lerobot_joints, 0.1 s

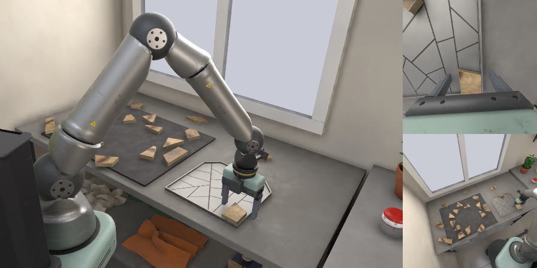R joints 48 31 -14 112 11 38 -44, 281 -405 24, 0 0 -100, -41 -91 0, 89. Torso joints 532. Base. Camera -553 -440 685, 87 17 -46, 22 -97 6
{"j1.pos": 48.1, "j2.pos": 30.9, "j3.pos": -13.7, "j4.pos": 112.5, "j5.pos": 11.1, "j6.pos": 38.0, "j7.pos": -44.3, "grip.pos": 81, "t1.pos": 531.6, "forward.pos": 0.0, "left.pos": 0.0, "turn_left.pos": 0.0}

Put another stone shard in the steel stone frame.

{"j1.pos": 47.7, "j2.pos": 29.6, "j3.pos": -14.1, "j4.pos": 112.3, "j5.pos": 10.6, "j6.pos": 39.5, "j7.pos": -43.8, "grip.pos": 81, "t1.pos": 531.6, "forward.pos": 0.0, "left.pos": -0.1, "turn_left.pos": 0.0}
